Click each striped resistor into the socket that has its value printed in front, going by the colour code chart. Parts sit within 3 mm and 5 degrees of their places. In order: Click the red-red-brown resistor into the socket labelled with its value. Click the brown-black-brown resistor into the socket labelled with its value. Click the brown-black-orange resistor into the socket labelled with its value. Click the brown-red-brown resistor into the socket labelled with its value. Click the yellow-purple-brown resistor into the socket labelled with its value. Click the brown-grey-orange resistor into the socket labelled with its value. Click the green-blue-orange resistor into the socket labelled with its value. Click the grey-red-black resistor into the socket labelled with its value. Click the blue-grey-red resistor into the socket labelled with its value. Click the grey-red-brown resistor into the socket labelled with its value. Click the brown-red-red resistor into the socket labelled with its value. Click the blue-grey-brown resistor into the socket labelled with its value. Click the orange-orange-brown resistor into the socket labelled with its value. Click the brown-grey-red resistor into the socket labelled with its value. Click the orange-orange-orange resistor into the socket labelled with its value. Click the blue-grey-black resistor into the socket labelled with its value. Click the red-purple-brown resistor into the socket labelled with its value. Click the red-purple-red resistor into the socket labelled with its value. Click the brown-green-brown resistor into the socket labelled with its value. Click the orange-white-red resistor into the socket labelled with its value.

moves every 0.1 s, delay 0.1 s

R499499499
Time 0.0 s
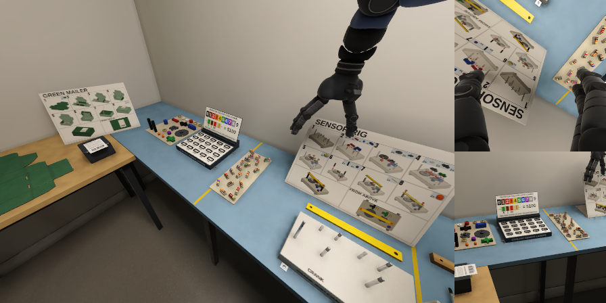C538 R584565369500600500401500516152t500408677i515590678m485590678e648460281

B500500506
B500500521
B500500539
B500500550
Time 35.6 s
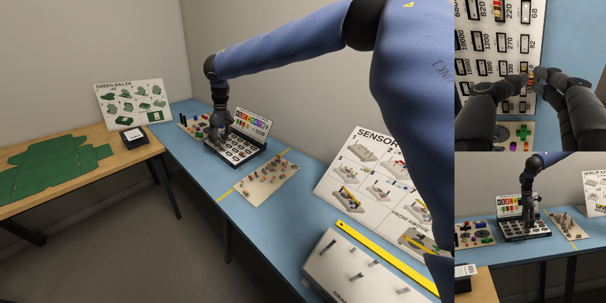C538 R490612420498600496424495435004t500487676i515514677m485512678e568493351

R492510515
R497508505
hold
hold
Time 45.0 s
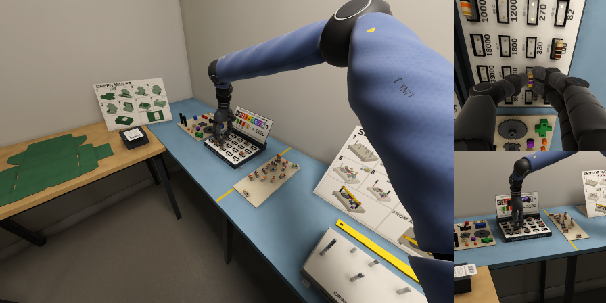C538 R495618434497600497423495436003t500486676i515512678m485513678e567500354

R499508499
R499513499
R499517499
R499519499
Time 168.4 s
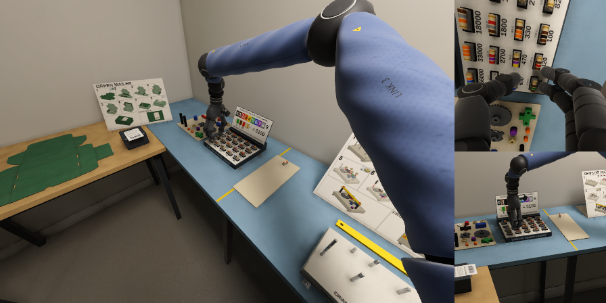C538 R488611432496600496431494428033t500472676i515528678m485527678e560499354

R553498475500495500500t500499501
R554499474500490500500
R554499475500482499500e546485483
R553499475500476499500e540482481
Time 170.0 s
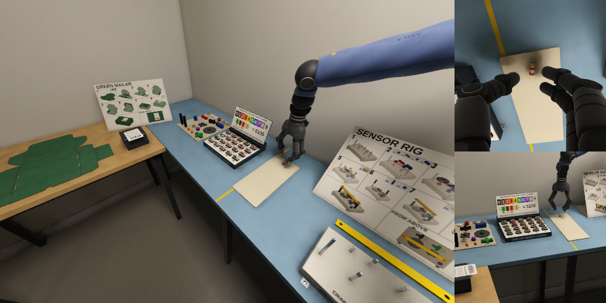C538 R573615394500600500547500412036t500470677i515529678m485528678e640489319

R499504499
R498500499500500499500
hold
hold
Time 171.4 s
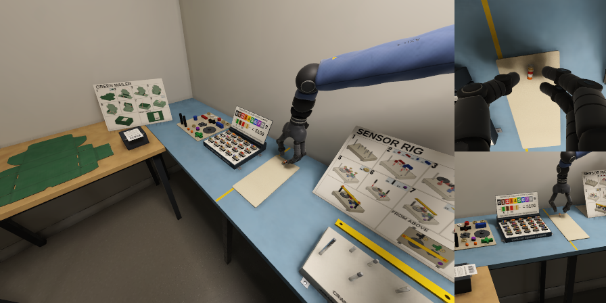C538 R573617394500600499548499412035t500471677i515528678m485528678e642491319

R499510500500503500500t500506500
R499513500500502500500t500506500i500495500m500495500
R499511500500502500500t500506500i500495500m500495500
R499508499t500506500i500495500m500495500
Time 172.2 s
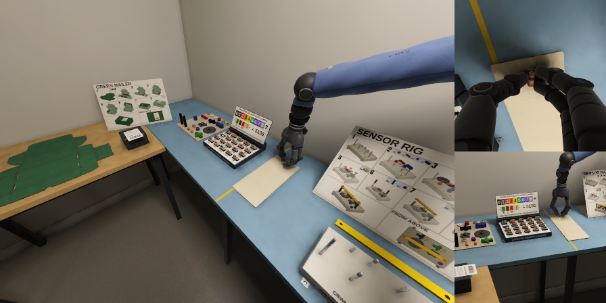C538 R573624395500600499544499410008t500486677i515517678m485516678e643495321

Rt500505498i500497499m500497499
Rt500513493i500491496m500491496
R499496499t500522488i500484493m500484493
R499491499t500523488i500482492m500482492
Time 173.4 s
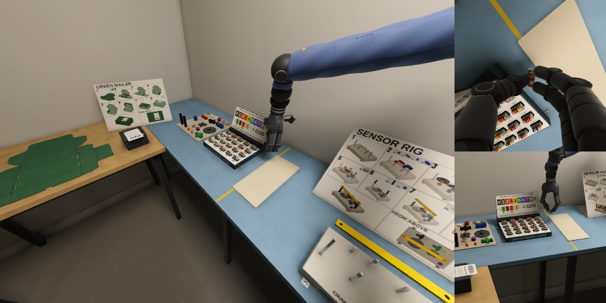C538 R549611409500600498488498401004t500489676i515515678m485515678e622493335

R449498531500532500500e453512530
R450499532500532500500e447503525
R451498534500531500500e447505523
R452498535500530500500e449515524
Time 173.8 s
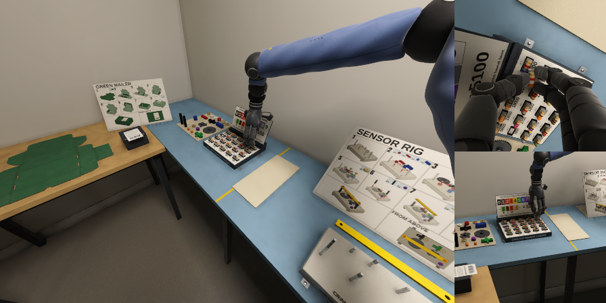C538 R530611421499600496449497414004t500489676i515515678m485515678e606495344

R453499536500525500500e448519522
R453500537501516500500
R454499536501508500500e436511515
R457500536e431506510
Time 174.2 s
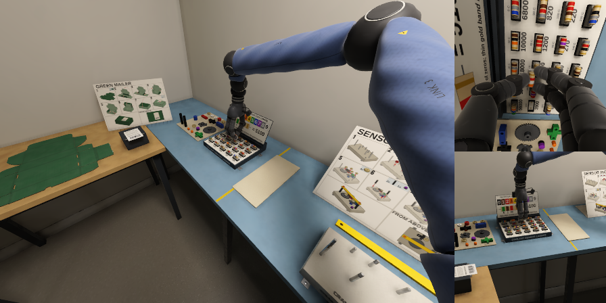C538 R511611436498600496425496435004t500489676i515515678m485515678e582501353

R463501533e436511508
R471505526
R483509517
R493509508
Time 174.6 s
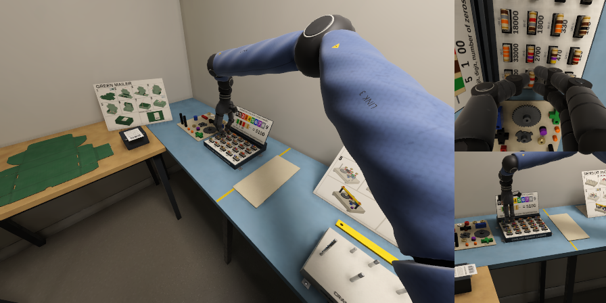C538 R496614450498600496424496435004t500489676i515515678m485515678e553507357

R498506501
hold
hold
hold
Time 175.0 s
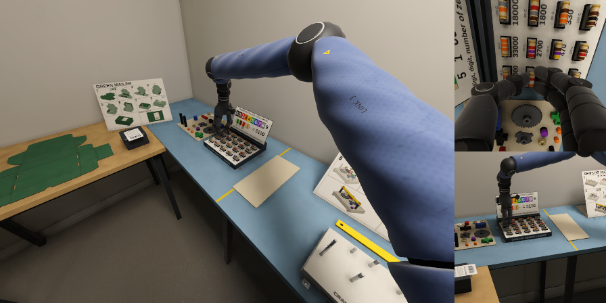C538 R495616450498600497424496435004t500489676i515515678m485515678e552508357

hold
hold
R500499499
hold
R500499498
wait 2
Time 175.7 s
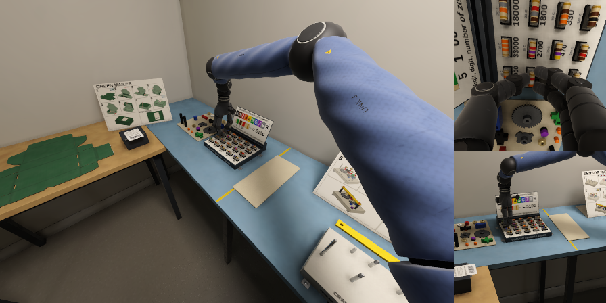C538 R496616450498600497424496435004t500489676i515515678m485515678e553508357

hold
R500500500498498504500
R501502502495497507500
R501503503496498506500
R498505501
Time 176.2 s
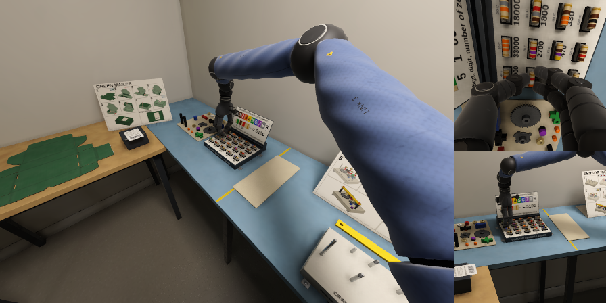C538 R496616451493600493426490434004t500489676i515515678m485515678e554510358

R498505499
R499505498
R499507499
R499512499
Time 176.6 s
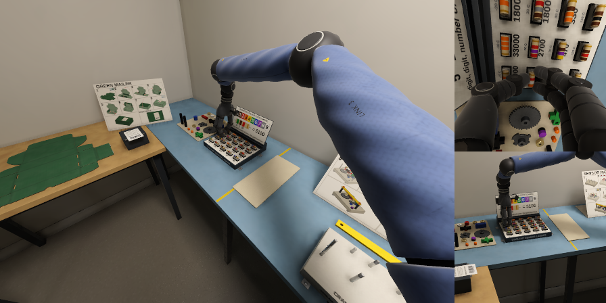C538 R496618451491599492427488433004t500489676i515515678m485515678e555512359

R499516499
R499519499
hold
R499516499
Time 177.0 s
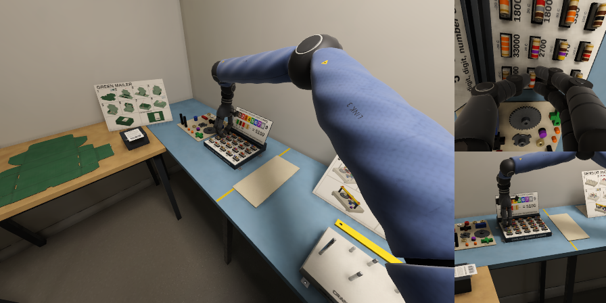C538 R496620452490599493427488433003t500490675i515516677m485515677e554514360

R498510499
R498502498
R499498498
R499495498
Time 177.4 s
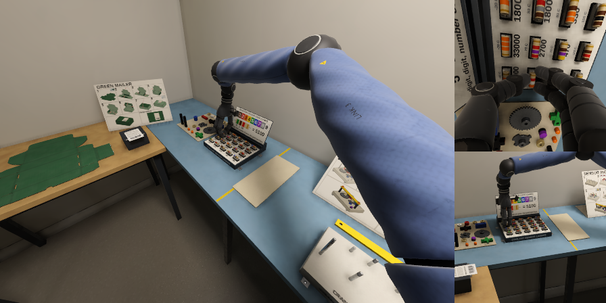C538 R496619452490599492427487433004t500490675i515516678m485515677e554513359

R499494498
hold
R499495499t500523488i500482492m500482492
hold
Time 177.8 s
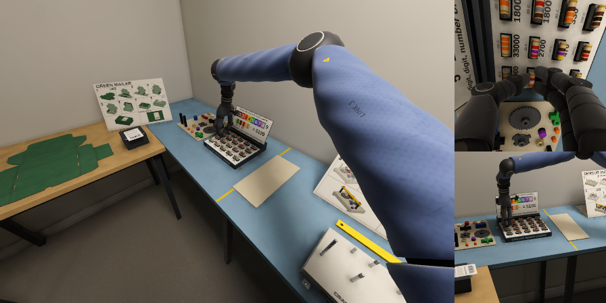C538 R496618451491599492427488433004t500489676i515515678m485515678e555512358

hold
R499496499t500512495i500491497m500491497
Rt500499500i500499500m500499500
R499492499t500499500i500501500m500501500
R499487499t500498499i500503499m500503499
R499481499t500497499i500504499m500504499
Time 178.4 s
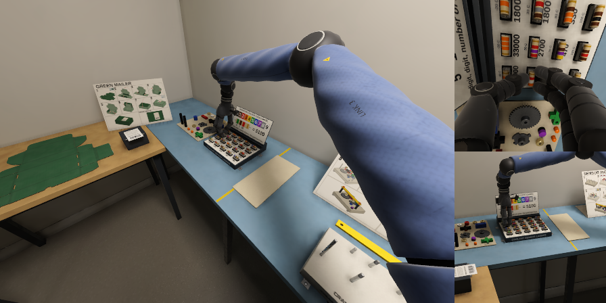C538 R496617451491599492427488433006t500487677i515516679m485515678e555512358

R498477497t500487500i500510500m500510500
R493471493500500499500t500482501i500514501m500514501
R487467488501500498500i500510501m500511501
R479467481503500496500i500505500m500506500
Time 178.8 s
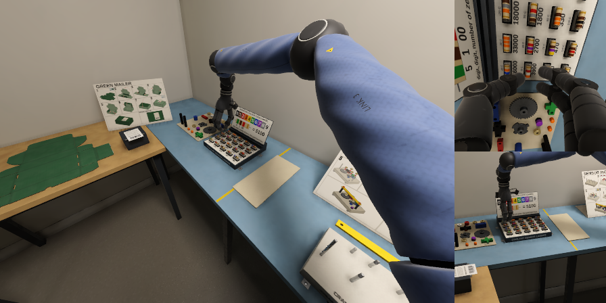C538 R495608450491599492427488433026t500476676i515525678m485524678e553506356

R474467476503500495500e486473487
R472469474503500495500e481468484
R474473477503500496500e480472485
R480480482502500497500
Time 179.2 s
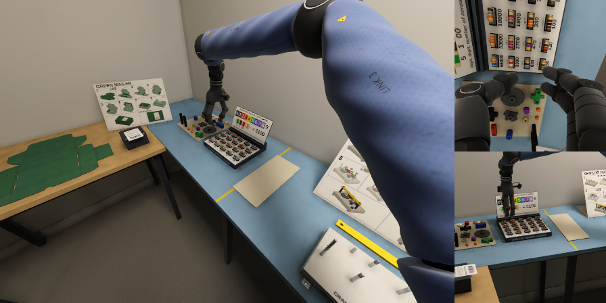C538 R484592441498600498426497433039t500468677i515530678m485530678e548489349

R486487488501500498500
R493493494
hold
hold
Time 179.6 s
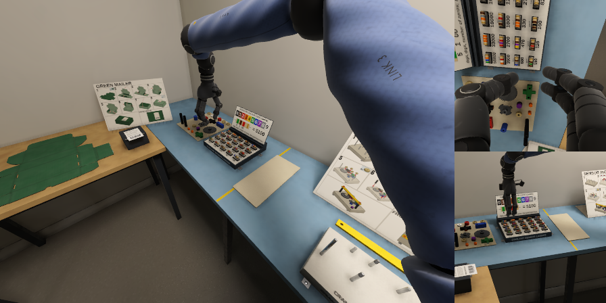C538 R479587437500600500426500433039t500468677i515530678m485530678e545486347

hold
hold
hold
hold
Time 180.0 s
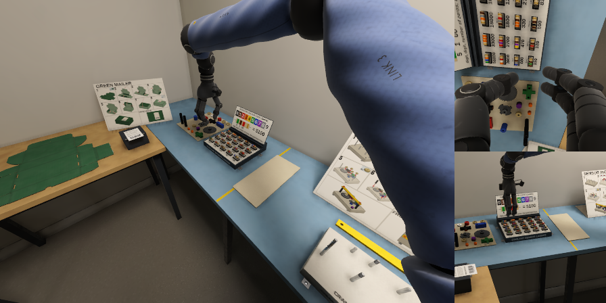C538 R479587437500600499426500433039t500468677i515530678m485530678e545486347

hold
hold
hold
hold
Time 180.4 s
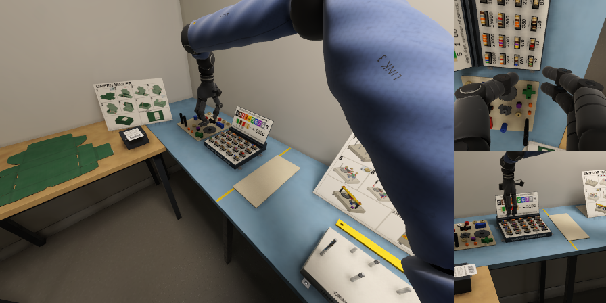C538 R479587437500600499426500433039t500468677i515530678m485530678e545486347

done
